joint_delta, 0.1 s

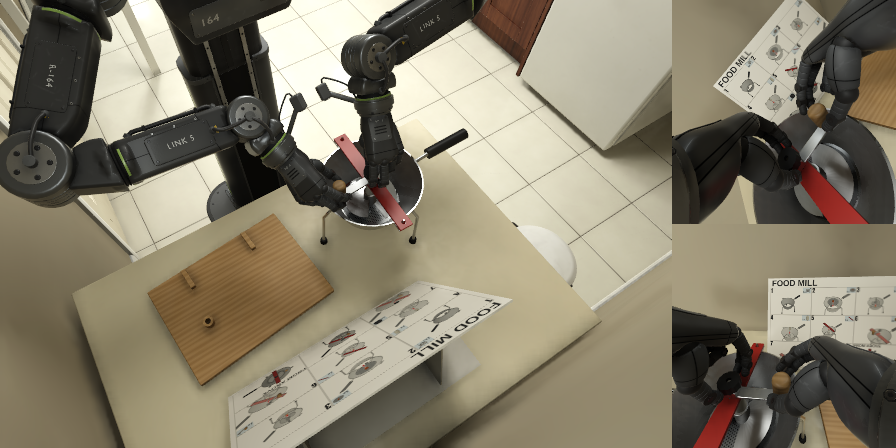R joints 67 42 -95 128 13 -63 131, 460 -7 183, 16 65 -75, 97 -24 0, 29, tips 12 19 104, 20 60 106, 5 60 105, -9 34 55, -18 33 50. L joints 79 41 -95 125 40 -73 75, 460 62 180, 0 0 -100, -96 30 0, 30, tips 12 -18 105, 20 -61 106, 5 -60 105, -8 -33 54, -18 -33 49. Torso joints 803. Base. Camera 827 -235 857, -41 24 -88, 53 85 -1

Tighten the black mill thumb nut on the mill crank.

R500500500500500500500499t500501500i500498500m500499500r500500500l500500500 L499502501500502504494498t499499500i500502500m500501500r500500500l501500500 B500500500
